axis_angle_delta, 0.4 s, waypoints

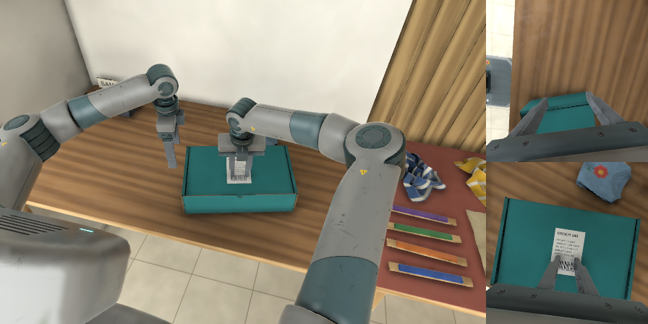R 698 -38 101, 17 5 -98, 29 -96 0, 35. L 698 177 134, 4 1 -100, 96 28 4, 96. Base. Camera 12 -185 840, 70 14 -70, 23 -97 3

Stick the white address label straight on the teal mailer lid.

right position: -1.3 -0.4 -0.6; rotation: 0.14 0.98 -0.12 0.6
left position: 0.0 0.0 0.0
base: 0.0 0.0 0.0
